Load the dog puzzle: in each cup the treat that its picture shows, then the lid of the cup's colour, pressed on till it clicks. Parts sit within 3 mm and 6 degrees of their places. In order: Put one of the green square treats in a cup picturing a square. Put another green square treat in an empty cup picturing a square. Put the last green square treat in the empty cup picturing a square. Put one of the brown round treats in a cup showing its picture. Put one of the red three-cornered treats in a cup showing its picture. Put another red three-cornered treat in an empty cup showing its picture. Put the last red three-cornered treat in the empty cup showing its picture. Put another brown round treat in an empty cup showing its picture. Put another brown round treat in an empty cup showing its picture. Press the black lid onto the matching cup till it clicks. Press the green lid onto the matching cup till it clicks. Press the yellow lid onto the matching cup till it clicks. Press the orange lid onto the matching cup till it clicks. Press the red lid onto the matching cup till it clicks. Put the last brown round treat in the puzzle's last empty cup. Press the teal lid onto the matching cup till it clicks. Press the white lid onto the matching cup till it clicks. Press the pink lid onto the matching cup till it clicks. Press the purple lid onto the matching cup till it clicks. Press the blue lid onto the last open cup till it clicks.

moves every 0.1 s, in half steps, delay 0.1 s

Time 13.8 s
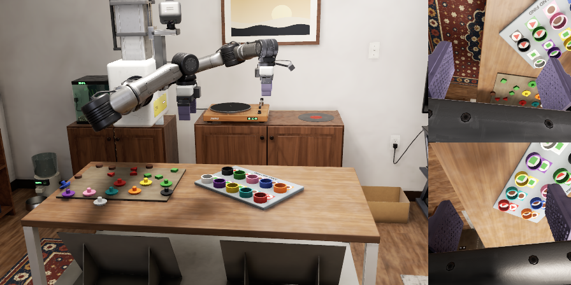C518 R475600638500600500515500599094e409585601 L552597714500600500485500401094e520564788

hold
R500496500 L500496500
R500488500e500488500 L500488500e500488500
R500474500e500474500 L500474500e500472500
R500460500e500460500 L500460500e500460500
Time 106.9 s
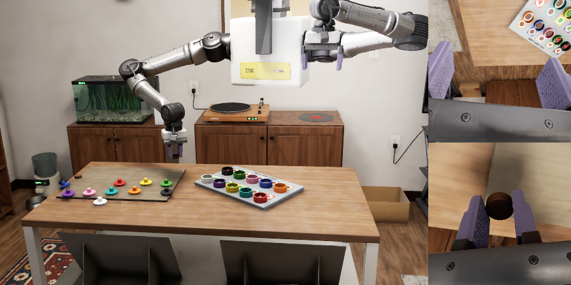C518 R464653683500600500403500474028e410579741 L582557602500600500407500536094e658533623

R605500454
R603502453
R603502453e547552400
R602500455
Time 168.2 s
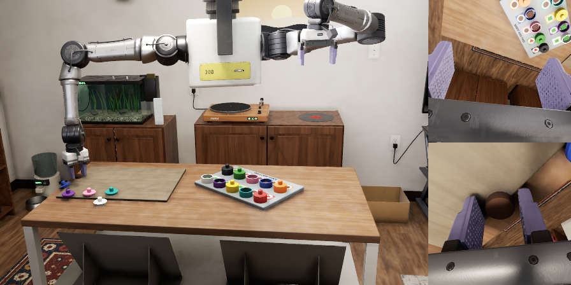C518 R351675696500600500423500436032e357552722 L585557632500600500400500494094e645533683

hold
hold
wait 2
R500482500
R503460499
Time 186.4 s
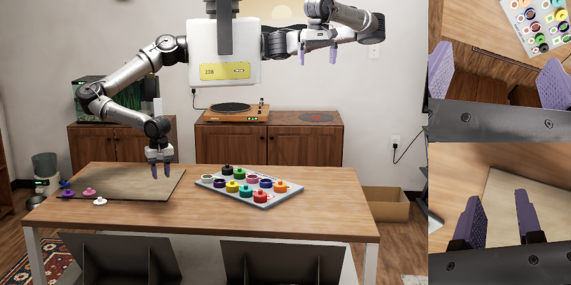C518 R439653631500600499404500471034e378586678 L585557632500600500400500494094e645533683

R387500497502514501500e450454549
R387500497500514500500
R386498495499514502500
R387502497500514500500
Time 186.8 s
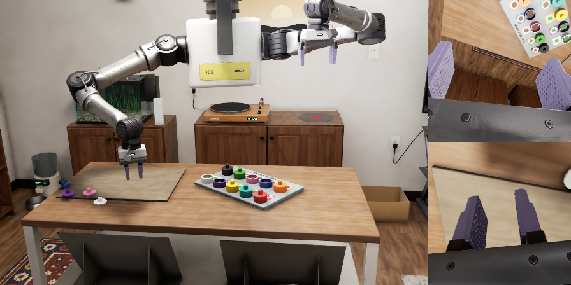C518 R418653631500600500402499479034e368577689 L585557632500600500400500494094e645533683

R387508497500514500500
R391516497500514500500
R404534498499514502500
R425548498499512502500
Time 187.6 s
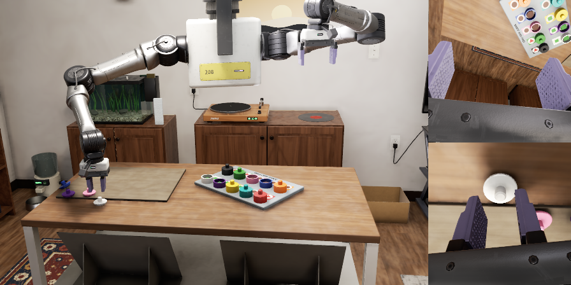C518 R389665630500600500400500494034e365576695 L585557632500600500400500494094e645533683

hold
hold
hold
hold
R500512506500494500500
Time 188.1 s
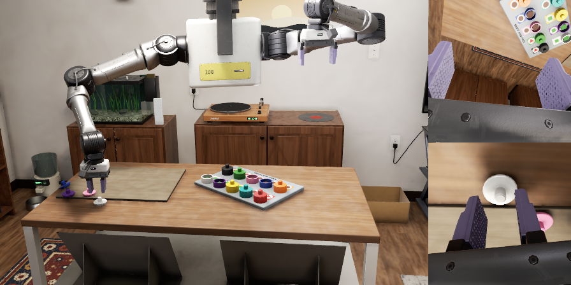C518 R389665630499600500400499494034e365576695 L585557632500600500400500494094e645533683

R500526515500488500500
R501540518500486500500
R501546513500486500500
R501542507
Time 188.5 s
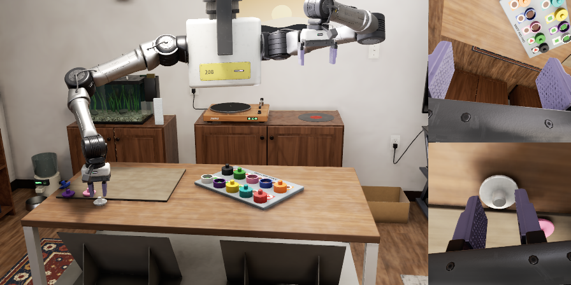C518 R389674633499600500401499484034e366579695 L585557632500600500400500494094e645533683

R500530504
R500514500
hold
hold
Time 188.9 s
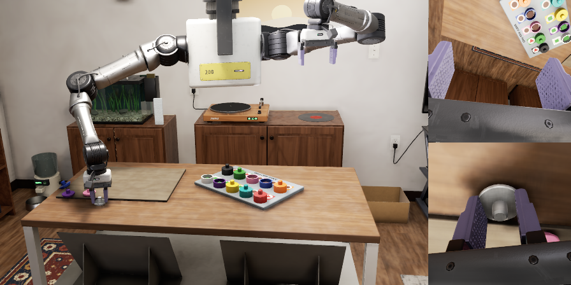C518 R389676634499600500401499484034e367581695 L585557632500600500400500494094e645533683

R500500500
R500500500500500500474
hold
hold
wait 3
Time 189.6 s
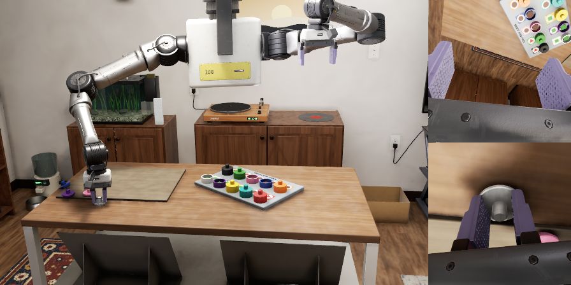C518 R389676633499600500401499484016e367581695 L585557632500600500400500494094e645533683

hold
hold
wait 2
R500480500
R504458502
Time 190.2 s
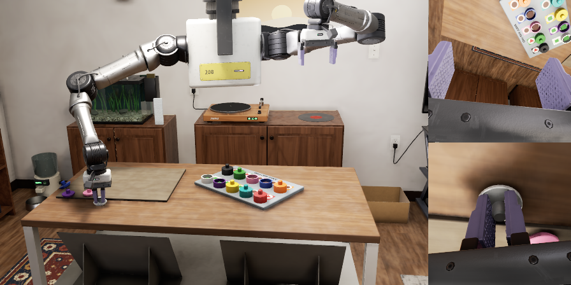C518 R389676634499600500401499484015e367580695 L585557632500600500400500494094e645533683

R513430505500496500500
R528418511501494498500
R551418518501494498500
R575432528501494498500
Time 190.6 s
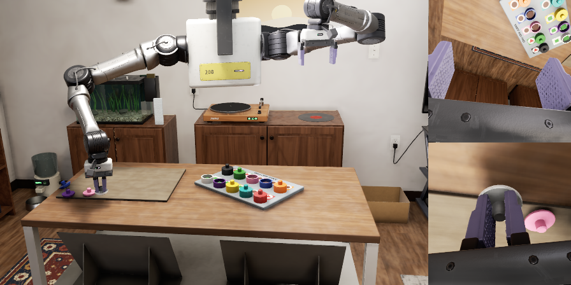C518 R395660636500600499402500481015e363572699 L585557632500600500400500494094e645533683

R593456536500492500500e500490496
R602478537500492500500e507504483
R608492537502492501500
R609498540503494499500
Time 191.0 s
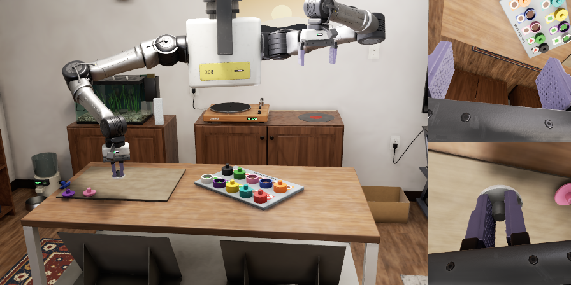C518 R416653643499600499403499475015e364573696 L585557632500600500400500494094e645533683

R609500540501494498500
R607502539500492500500
R607502539500492500500
R607500539501492498500
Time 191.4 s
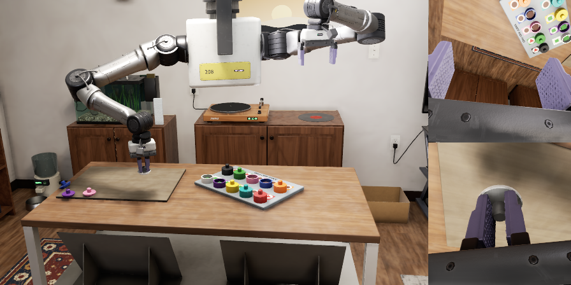C518 R436653650500600500404499471015e370582689 L585557632500600500400500494094e645533683

R606500541501492498500e550554451
R607500539500492500500
R608500537500494500500
R607500539500494500500
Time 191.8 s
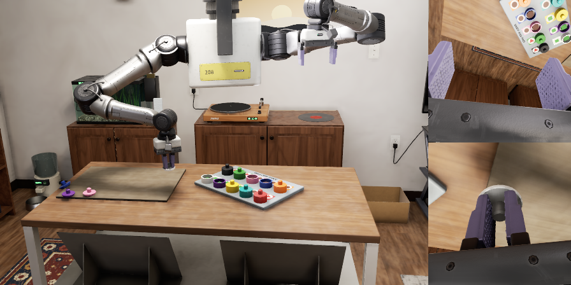C518 R461653659500600500406500465015e382595679 L585557632500600500400500494094e645533683

R607506539500492500500
R603514538501492498500
R592530533501494498500e584554474
R573544527500494500500
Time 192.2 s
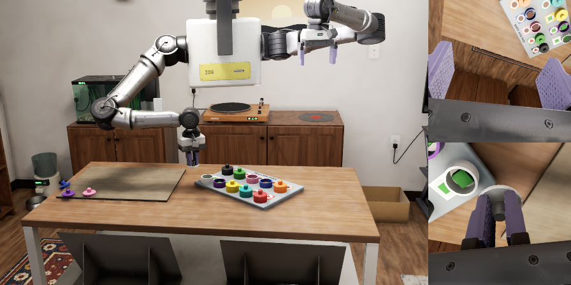C518 R480655666501600500408500461015e400608671 L585557632500600500400500494094e645533683

R546546519
R520540510
R504522502
hold
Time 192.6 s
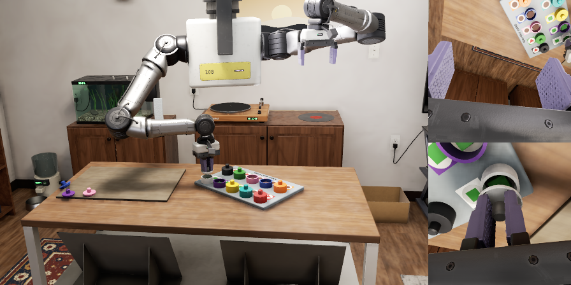C518 R488664669500600500409500459015e407613672 L585557632500600500400500494094e645533683

hold
hold
R498502499
R499510497
R500520496
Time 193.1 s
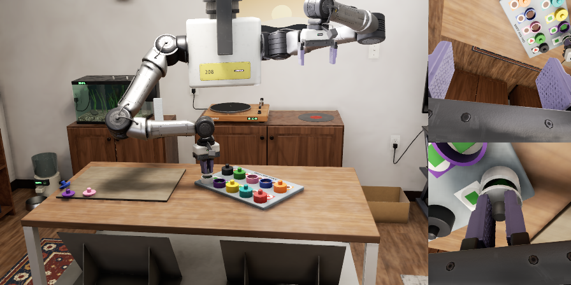C518 R488665669500600500409500459015e407613672 L585557632500600500400500494094e645533683

R501522498
R500518500
R500516500
R500514500
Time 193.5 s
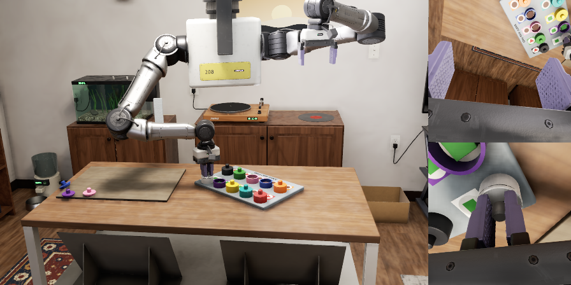C518 R488668669500600500409500459015e407614673 L585557632500600500400500494094e645533683

R500518500
R500520500
R500520500
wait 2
R500512500
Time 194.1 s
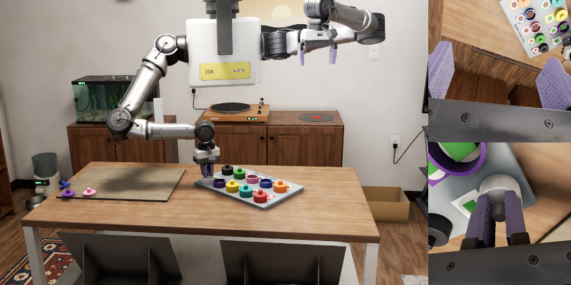C518 R488668669500600500409500459015e407614673 L585557632500600500400500494094e645533683

R498504499500500500514
R498502499
hold
hold
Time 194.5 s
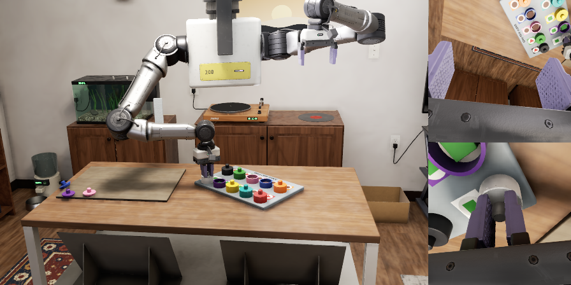C518 R488668669500600500409500459018e407614673 L585557632500600500400500494094e645533683

hold
R498502499
hold
hold
R494482498
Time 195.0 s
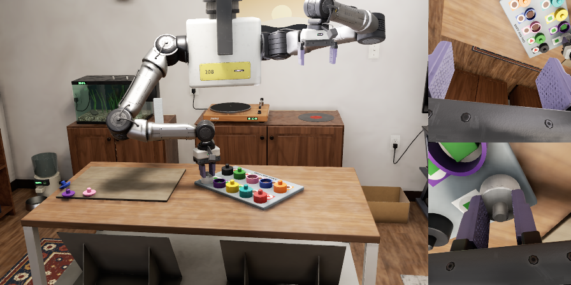C518 R489668669500600500409500459028e407614673 L585557632500600500400500494094e645533683

R488460497500500500505
R466440493
R442436487
R414450482
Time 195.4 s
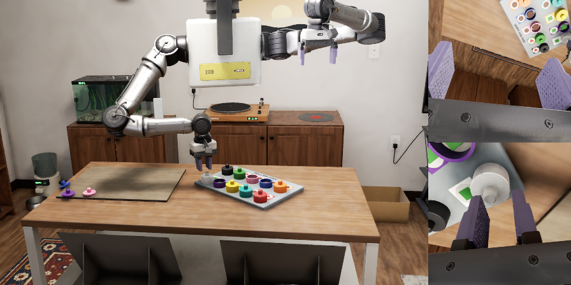C518 R482658668500600500409500459033e400608672 L585557632500600500400500494094e645533683

R399468478
R390486479
R389494476
R386500478e418424553
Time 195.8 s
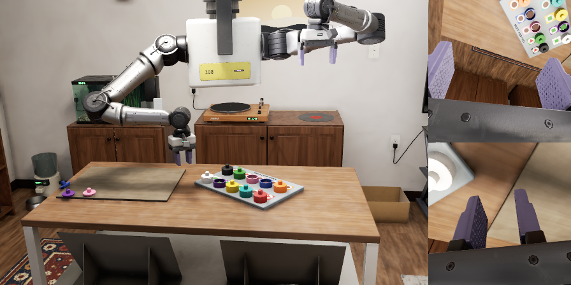C518 R460653663500600500409500459033e381595681 L585557632500600500400500494094e645533683

R386500478e429422553
R387500476
R389500476
R388500478
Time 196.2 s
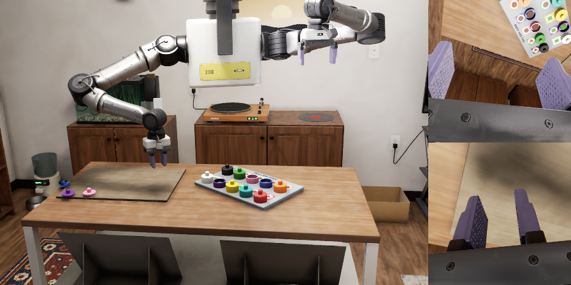C518 R436653658500600500409500459033e367579693 L585557632500600500400500494094e645533683

R388500478
R387500476
R387500476
R389500476
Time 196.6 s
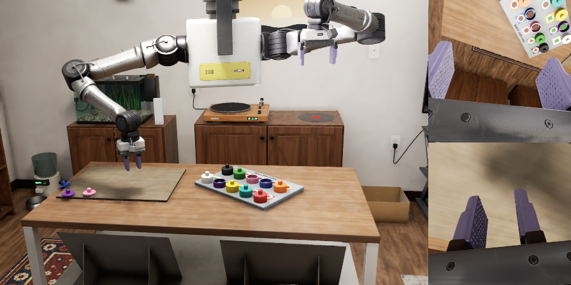C518 R413653654500600500409500459033e361568703 L585557632500600500400500494094e645533683

R389500476
R387504476
R390510479
R400524481
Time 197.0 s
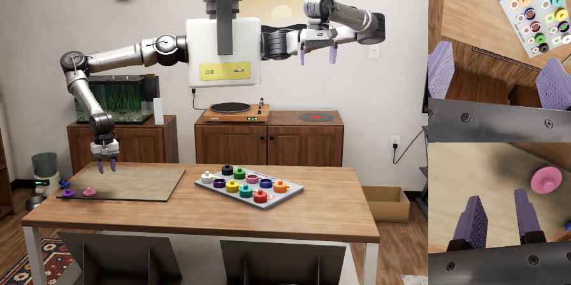C518 R389654649501600500409501459033e359562709 L585557632500600500400500494094e645533683

R418536484
R448542490
R476538495
R493524497
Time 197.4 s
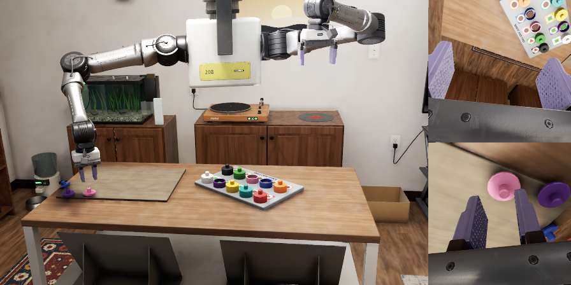C518 R377662647501600500409501459033e359564708 L585557632500600500400500494094e645533683

hold
hold
hold
hold
hold
